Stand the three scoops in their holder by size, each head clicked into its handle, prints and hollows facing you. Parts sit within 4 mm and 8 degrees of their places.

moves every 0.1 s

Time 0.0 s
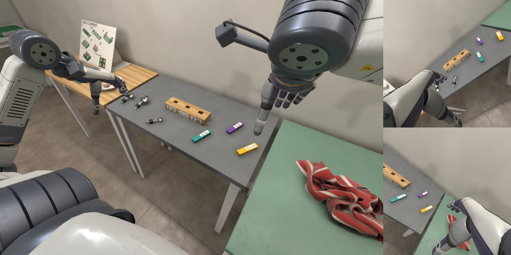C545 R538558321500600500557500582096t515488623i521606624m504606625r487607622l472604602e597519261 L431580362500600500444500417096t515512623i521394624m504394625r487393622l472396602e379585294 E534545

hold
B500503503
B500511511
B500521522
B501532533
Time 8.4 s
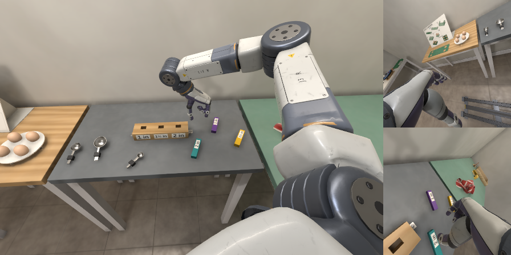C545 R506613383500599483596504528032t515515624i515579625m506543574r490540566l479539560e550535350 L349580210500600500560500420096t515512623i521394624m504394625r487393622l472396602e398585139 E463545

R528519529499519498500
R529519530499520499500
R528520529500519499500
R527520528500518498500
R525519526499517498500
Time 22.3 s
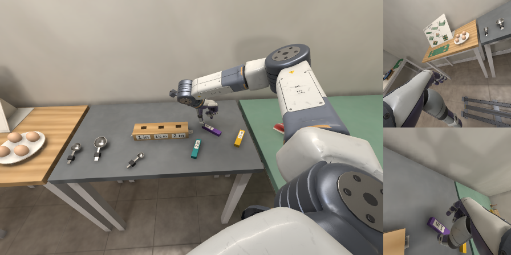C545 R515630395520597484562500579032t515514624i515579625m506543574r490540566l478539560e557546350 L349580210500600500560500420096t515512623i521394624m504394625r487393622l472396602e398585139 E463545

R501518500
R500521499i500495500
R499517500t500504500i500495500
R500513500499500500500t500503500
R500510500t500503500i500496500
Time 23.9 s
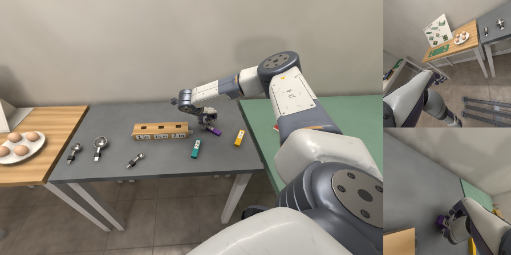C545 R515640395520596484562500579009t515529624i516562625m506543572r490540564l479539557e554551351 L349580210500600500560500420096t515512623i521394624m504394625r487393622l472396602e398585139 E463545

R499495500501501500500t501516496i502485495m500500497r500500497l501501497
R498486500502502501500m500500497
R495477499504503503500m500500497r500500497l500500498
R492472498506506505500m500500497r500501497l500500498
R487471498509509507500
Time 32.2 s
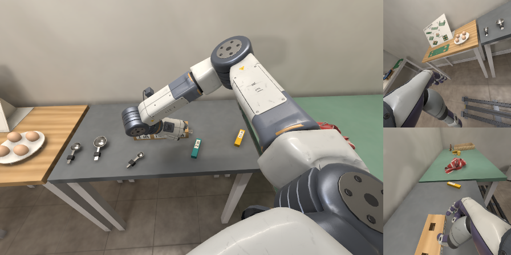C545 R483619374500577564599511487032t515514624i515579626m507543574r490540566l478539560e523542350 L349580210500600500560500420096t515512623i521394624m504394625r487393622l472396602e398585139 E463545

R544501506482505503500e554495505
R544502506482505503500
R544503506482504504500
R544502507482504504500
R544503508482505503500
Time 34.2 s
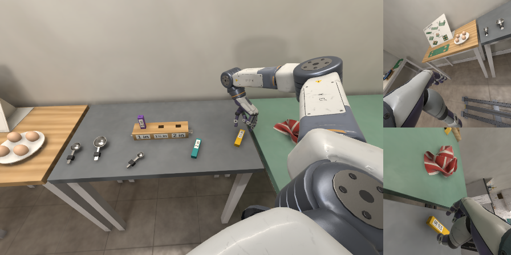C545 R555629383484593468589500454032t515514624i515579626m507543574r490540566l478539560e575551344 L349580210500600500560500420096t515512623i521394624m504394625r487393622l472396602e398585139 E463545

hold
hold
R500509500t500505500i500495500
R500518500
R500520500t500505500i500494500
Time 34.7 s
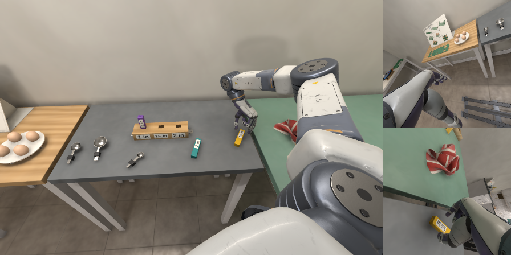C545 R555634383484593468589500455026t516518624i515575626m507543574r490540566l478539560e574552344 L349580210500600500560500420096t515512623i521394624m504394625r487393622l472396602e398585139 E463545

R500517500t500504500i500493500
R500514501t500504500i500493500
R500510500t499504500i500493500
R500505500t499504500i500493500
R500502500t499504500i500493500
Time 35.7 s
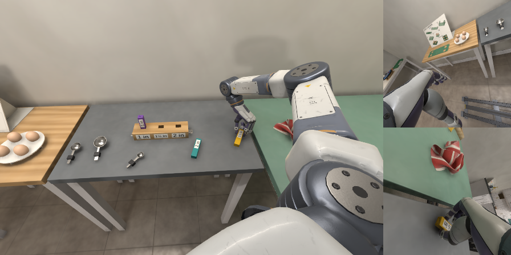C545 R555639383484593468589500455012t515525624i516560626m507543574r490540566l479539559e571555345 L349580210500600500560500420096t515512623i521394624m504394625r487393622l472396602e398585139 E463545

Rt502518495i503484494
Rm500500497r500500497
Rt502518495i503484494m500500497r500500497l501500498
Rm500500497l501501498
R498495500501500500500t501517496m500500497r500500497l500501498
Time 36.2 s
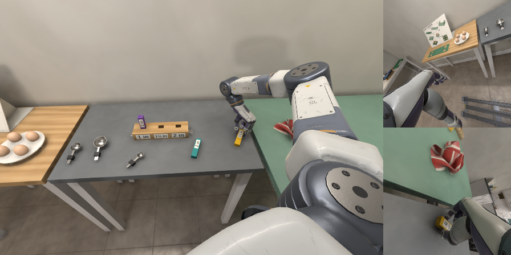C545 R555639383484593468589500455010t515526624i516559626m507544569r490540561l479540555e571555345 L349580210500600500560500420096t515512623i521394624m504394625r487393622l472396602e398585139 E463545

R494486499m500500497l500500498
R485478499505499500500t502517496m500500497r500501497l500500498
R475474498510498500500e508483496 Le500499500
R464473497514497500500m500500497r500501498l500501498
R457474496517496499500
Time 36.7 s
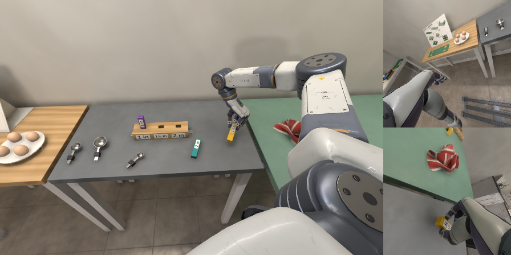C545 R543628383485597483591507458011t515526624i516559626m507544564r490541558l478541552e575549344 L349580210500600500560500420096t515512623i521394624m504394625r487393622l472396602e398585139 E463545

R453478496519496499500m500501498r500501498
R452480497519496500500
R451482498519496500500
R450484498519496500500r499502499l500501499
R450486498519497500500
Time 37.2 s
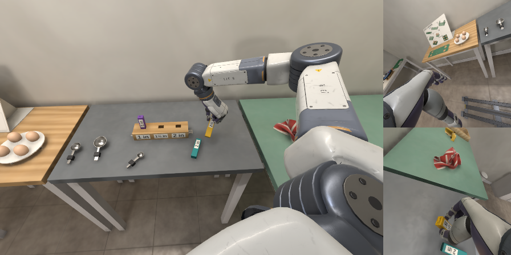C545 R517618383486598517593518469011t515526624i516559626m507545563r490543556l478542551e569544346 L349580210500600500560500420096t515512623i521394624m504394625r487393622l472396602e398585139 E463545

R449487498519496500500e467489510
R449489499519496500500
R449490500519496500500
R449492501519496500500
R450493502519496500500
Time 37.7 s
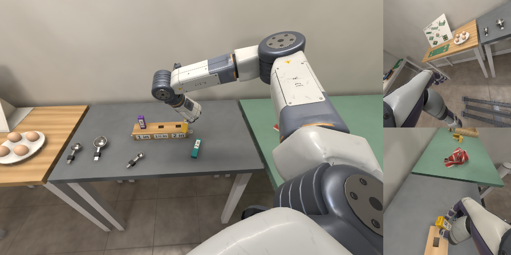C545 R491613384485586548595526484011t515526624i516559626m507545563r489543556l478542551e550540351 L349580210500600500560500420096t515512623i521394624m504394625r487393622l472396602e398585139 E463545

R451495504518496500500
R454496505517496500500
R460499507516497500500
R467501509514497500500
R477504511510498500500e473503497
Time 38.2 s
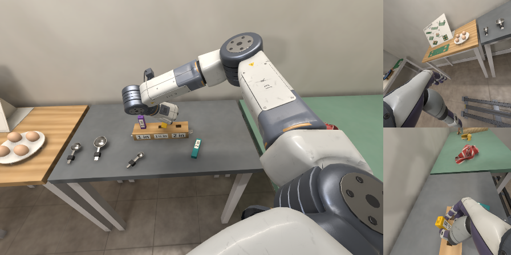C545 R471611388482571568596528496011t515526624i516559626m507545563r489543556l478542551e528541351 L349580210500600500560500420096t515512623i521394624m504394625r487393622l472396602e398585139 E463545

R486505512508498500500
R493505509505499500500t503517495
hold
R500501501501500500500
hold
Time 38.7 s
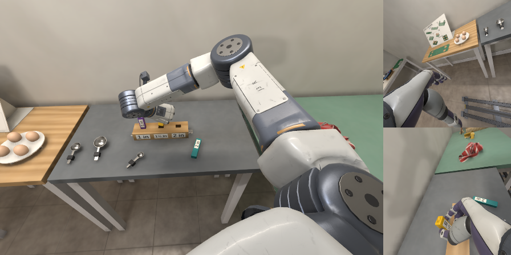C545 R467613392481565574596528500011t516526624i516559626m507545563r489543556l478542551e522542350 L349580210500600500560500420096t515512623i521394624m504394625r487393622l472396602e398585139 E463545

hold
hold
R500501500498500502500
R500502500496501503500
R500503500
R500503500
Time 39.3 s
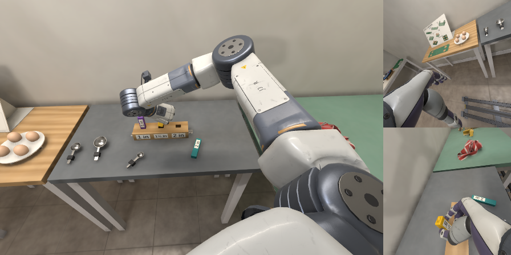C545 R467614392480567571595530498011t516526624i516559626m507545563r489543556l478542551e523542351 L349580210500600500560500420096t515512623i521394624m504394625r487393622l472396602e398585139 E463545

R500504500
R500504500
R499503499505500496500
R499501498510499492500
R497501495511499492500
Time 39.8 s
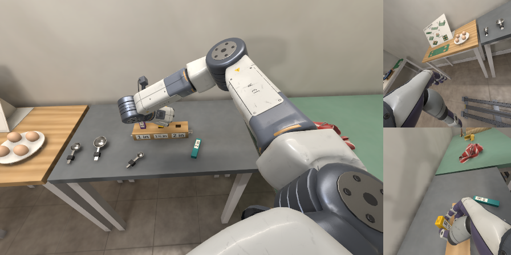C545 R466615392483563576597525500011t516526624i516559626m507545563r489543556l478542551e519543350 L349580210500600500560500420096t515512623i521394624m504394625r487393622l472396602e398585139 E463545

R496501494509500493500
R496502494508501494500
R497502495508500495500
R497502495508500496500
R497502494507500496500
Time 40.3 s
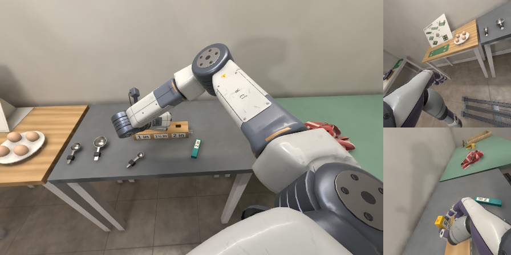C545 R465615389490551585599514504011t517526624i516559626m507545563r489543556l478542551e511546348 L349580210500600500560500420096t515512623i521394624m504394625r487393622l472396602e398585139 E463545

R497502494506500495500
R496503495506500496500
R496503495506500497500
R497503495506500497500
R497503495505500496500
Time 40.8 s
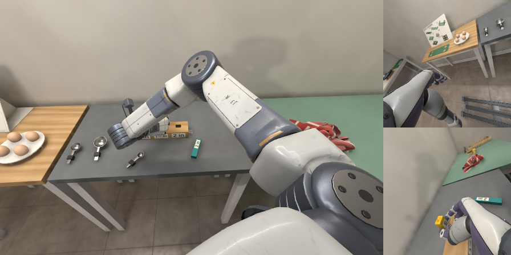C545 R463616387493543590600507505011t516526624i516559626m507545563r489543556l478542551e505549346 L349580210500600500560500420096t515512623i521394624m504394625r487393622l472396602e398585139 E463545

R497505496504500497500
R497505497503500498500
R498505498503500498500
R499506499
R500506499
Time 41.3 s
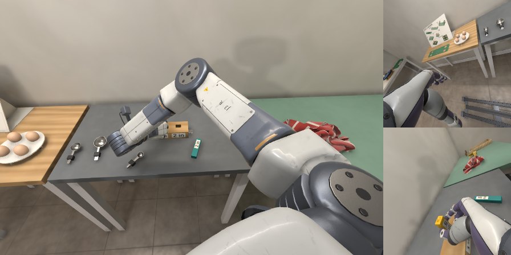C545 R462619385494539592600503505011t516526624i516559626m507545563r489543556l478542551e501553344 L349580210500600500560500420096t515512623i521394624m504394625r487393622l472396602e398585139 E463545

R500506500
R500506500
R500506500
R500505500
R500503500
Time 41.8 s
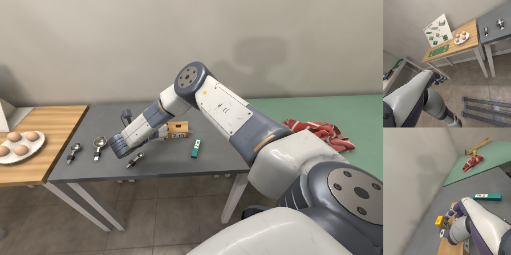C545 R462622385494539592600503505011t516526624i516559626m507545563r489543556l478542551e501555344 L349580210500600500560500420096t515512623i521394624m504394625r487393622l472396602e398585139 E463545

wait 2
Rt501509498i501491497
R500500499t500501500i500499500
R500499498t500498500i500502500
R500498496t500496500i500504500
R501496491t500492499i500513499m500500502r500499502l500499501
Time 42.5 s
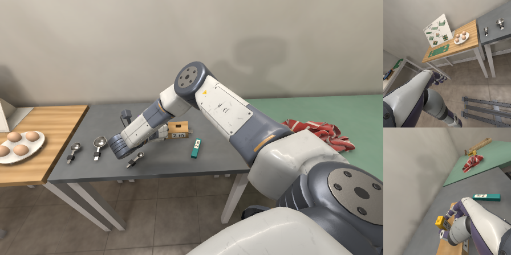C545 R462622385494539592600503505014t516524624i516561626m507545563r489543556l478542551e501554344 L349580210500600500560500420096t515512623i521394624m504394625r487393622l472396602e398585139 E463545

R502493487499501500500t499485500i499520499m500500504r500498504l500498504
R506492485496501501500t499491500i499515500m500500506r501496505l501497504
R512494486491501501500t499497500i499507500m499500506r500499506l501499505
R515496490487502501500t500502500m499500506r500500504
R516498493484503501500m500499505r500501503l500500503
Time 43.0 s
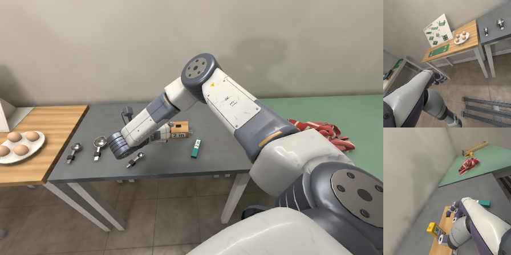C545 R466619378495546588600504504034t515513624i515580625m506544570r490540562l478539556e506550346 L349580210500600500560500420096t515512623i521394624m504394625r487393622l472396602e398585139 E463545

R516499495482503501500m500499503r500500502
R517500496481503501500r500500502l500500502
R517500496481503502500l501500502
R517501497482503502500r500500501
R517501498482502502500r500499501
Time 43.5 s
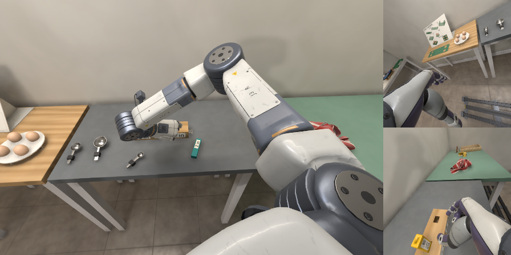C545 R475620374497574567600507496032t515514624i515580625m506543574r490541565l479539559e520546350 L349580210500600500560500420096t515512623i521394624m504394625r487393622l472396602e398585139 E463545

R517501498481502502500
R517501498481503501500
R517502498481503501500
R518503499482503501500
R518503500482502502500
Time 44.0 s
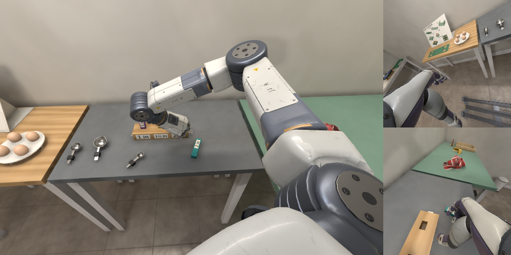C545 R483621372497591542599508489032t515514624i515580625m506543574r490540566l479539560e533545352 L349580210500600500560500420096t515512623i521394624m504394625r487393622l472396602e398585139 E463545

R517504500481502502500
R517504500481503502500
R518505500482503501500
R517505500482503501500
R517506499482502501500
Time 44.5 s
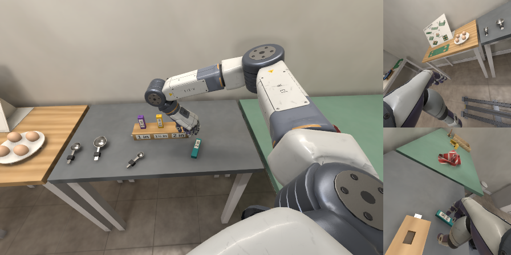C545 R493624371495600507598506481032t515514624i515580625m506543574r490540566l479539560e543547352 L349580210500600500560500420096t515512623i521394624m504394625r487393622l472396602e398585139 E463545

R517506500482502502500
R517506500482503502500
R515507500483503501500e505505499
R513507501485502501500
R510507501488501501500
